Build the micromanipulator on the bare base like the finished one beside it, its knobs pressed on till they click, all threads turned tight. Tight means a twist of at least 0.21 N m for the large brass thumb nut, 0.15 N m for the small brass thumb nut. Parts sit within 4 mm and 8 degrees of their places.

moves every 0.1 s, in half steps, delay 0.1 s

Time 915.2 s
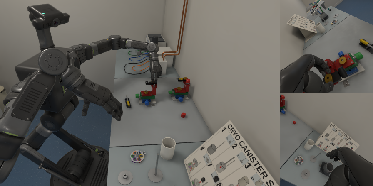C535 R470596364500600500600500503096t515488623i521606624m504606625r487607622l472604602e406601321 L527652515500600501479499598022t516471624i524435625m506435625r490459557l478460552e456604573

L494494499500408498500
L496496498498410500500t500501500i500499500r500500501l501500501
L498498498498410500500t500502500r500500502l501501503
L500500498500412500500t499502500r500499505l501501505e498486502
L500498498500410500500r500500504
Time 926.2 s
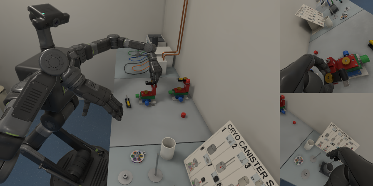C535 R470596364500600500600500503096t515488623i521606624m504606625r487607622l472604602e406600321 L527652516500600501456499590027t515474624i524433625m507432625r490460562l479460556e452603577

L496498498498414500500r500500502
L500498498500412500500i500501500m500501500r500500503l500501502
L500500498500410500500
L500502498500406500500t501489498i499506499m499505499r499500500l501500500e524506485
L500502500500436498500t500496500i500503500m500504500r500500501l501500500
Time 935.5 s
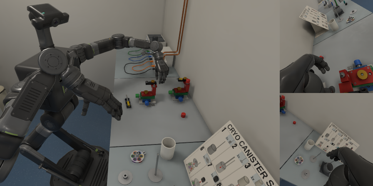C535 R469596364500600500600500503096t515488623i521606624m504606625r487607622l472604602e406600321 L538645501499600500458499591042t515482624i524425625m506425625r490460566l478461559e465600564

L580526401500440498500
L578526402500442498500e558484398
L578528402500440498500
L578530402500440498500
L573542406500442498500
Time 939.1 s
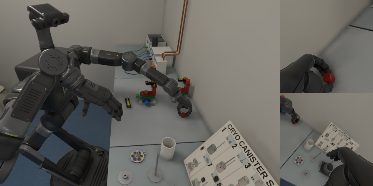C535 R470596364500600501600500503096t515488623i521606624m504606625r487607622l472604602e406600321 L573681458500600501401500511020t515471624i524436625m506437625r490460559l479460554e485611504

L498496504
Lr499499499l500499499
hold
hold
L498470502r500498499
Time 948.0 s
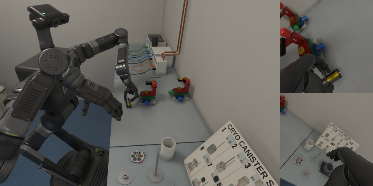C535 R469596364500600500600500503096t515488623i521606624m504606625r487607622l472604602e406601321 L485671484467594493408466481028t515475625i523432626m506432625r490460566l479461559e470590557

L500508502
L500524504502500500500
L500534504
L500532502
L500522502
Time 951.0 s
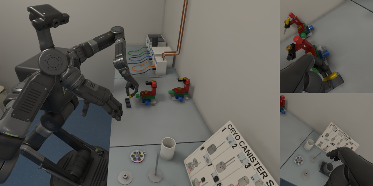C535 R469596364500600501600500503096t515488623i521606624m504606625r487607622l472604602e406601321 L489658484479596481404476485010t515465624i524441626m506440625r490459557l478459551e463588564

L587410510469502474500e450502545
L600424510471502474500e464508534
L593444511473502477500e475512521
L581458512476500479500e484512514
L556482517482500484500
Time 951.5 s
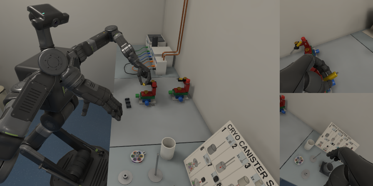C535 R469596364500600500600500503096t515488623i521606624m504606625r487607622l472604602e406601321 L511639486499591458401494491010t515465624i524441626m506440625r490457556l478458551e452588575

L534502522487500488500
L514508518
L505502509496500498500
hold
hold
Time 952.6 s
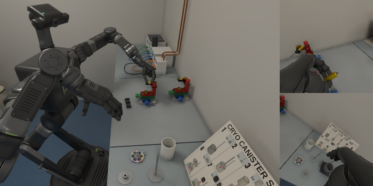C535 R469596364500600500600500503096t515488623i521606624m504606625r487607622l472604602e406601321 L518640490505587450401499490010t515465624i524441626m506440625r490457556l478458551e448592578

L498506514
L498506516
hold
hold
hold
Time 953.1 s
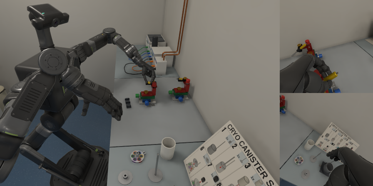C535 R469596364500600500600500503096t515488623i521606624m504606625r487607622l472604602e406601321 L518641492505587450401499489010t515465624i524441626m506440625r490457556l478458551e446594579

hold
hold
hold
hold
hold
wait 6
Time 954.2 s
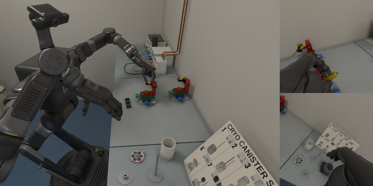C535 R469596364500600500600500503096t515488623i521606624m504606625r487607622l472604602e406601321 L518641492505587450401499489010t515465624i524441626m506440625r490457556l478458551e446594579

hold
hold
hold
hold
hold
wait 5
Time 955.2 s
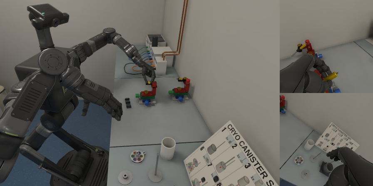C535 R469596364500600500600500503096t515488623i521606624m504606625r487607622l472604602e406601321 L518641492505587450401499489010t515465624i524441626m506440625r490457556l478458551e446594579

Li498511496m500508497
hold
hold
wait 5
L498508518500498500500
L498518536500498502500
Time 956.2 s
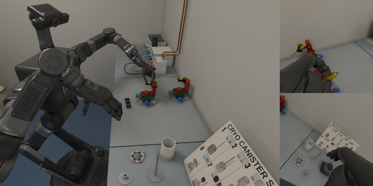C535 R469596364500600500600500503096t515488623i521606624m504606625r487607622l472604602e406601321 L518641492505587450401499489010t515465624i524441625m507440625r490457556l478458551e446594579

L496528552
L495530556
L493530556
L494526548
L496518534
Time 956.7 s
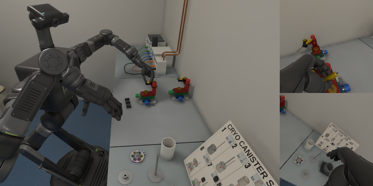C535 R469596364500600500600500503096t515488623i521606624m504606625r487607622l472604602e406601321 L517648504504587450401498489010t515465624i524441625m507440625r490457556l478458551e438599584

L498510520
hold
L500500502
hold
hold
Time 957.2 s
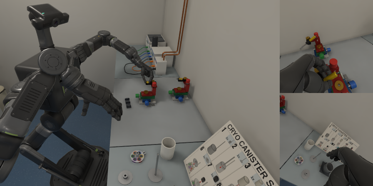C535 R469596364500600500600500503096t515488623i521606624m504606625r487607622l472604602e406601321 L516650509504587450401498489010t515465624i524441625m507440625r490457556l478458551e434601586

hold
L498498500t503486495i498508497m500506497
Lt501495499i499503499m500502499
Lt500501500i500499500m500499500
Lt500501500i500499500
Lt500502500i500498500m500498500
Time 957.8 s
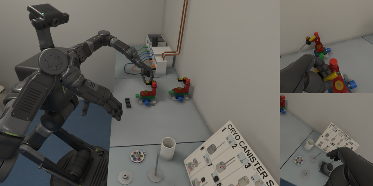C535 R469596364500600500600500503096t515488623i521606624m504606625r487607622l472604602e406601321 L516650509504587450401498489013t515466625i524439626m507438626r490457556l478458551e434601586

Lt500502500i500498500m500498500
Lt500506500i500495500m500495500r500501501l500501501
Lt500506500i500495500m500494500r500501502
Lm500497500r500502506l500501504
Lr500501504
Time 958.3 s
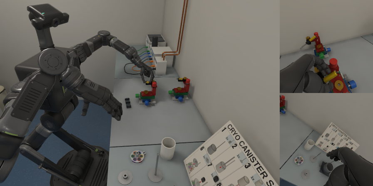C535 R469596364500600500600500503096t515488623i521606624m504606625r487607622l472604602e406601321 L516650509504587450401498489025t515472625i524434626m507432626r490458557l478459552e434601586

Ll501501506
Lr500502503
Lr500502503l501501504
Lr500501503l500500502
Lr500500502
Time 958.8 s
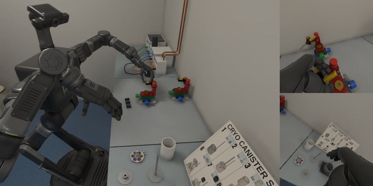C535 R469596364500600500600500503096t515488623i521606624m504606625r487607622l472604602e406601321 L516650509504587450401498489026t515473625i524433626m507433625r490461564l479461559e434601586

hold
Lr500499501
Lr500499501
L497486506502504500500t500505500i500495500m499496500
L496460516506512499500t500508500i500492500m499492500
L492432519514526500500
L480410512522542499500m500496500
L468396500529554497500
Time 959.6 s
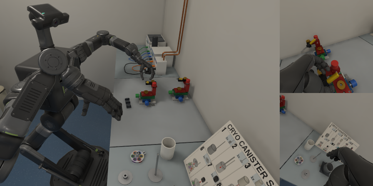C535 R469596364500600500600500503096t515488623i521606624m504606625r487607622l472604602e406601321 L515644511500589454400499497039t514480625i524426626m506426626r490460566l478461559e432600587

L462394498529558493500
L460394497529560491500e511464491
L458394499529558489500
L458394501528558485500
L456398501526558483500
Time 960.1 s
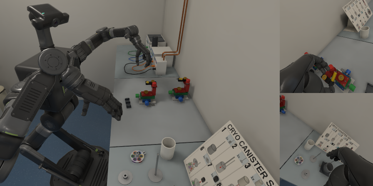C535 R469596364500600500600500503096t515488623i521606624m504606625r487607622l472604602e406601321 L506618513490598480410500543042t514481625i524425626m506425626r490460566l478461559e434593585

L462408502522552482500
L468422500516544486500
L478448501509530491500
L490476501504514496500
hold
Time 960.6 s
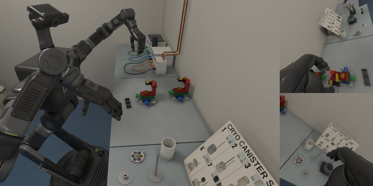C535 R469596364500600500600500503096t515488623i521606624m504606625r487607622l472604602e406601321 L497597514499600499435500576042t514481625i524425626m506425626r490460566l478461559e437586583

hold
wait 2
L500500498
L502500498
hold
hold
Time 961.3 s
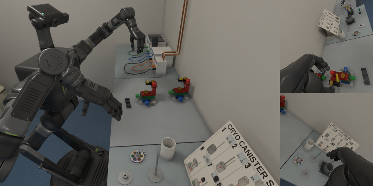C535 R469596364500600500600500503096t515488623i521606624m504606625r487607622l472604602e406601321 L497597513499600500436500577042t514481625i524425626m506425626r490460566l478461559e437586583

hold
hold
hold
hold
hold
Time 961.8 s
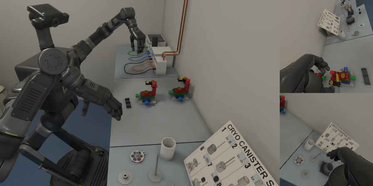C535 R469596364500600500600500503096t515488623i521606624m504606625r487607622l472604602e406601321 L497597514499600500436500577042t514481625i524425626m506425626r490460566l478461559e437586583

hold
hold
hold
hold
hold
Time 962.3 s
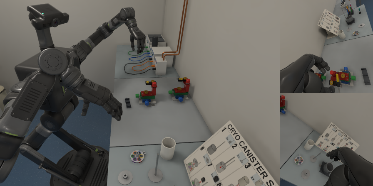C535 R469596364500600500600500503096t515488623i521606624m504606625r487607622l472604602e406601321 L497597513499600500436500577042t514481625i524425626m506425626r490460566l478461559e437586583

done
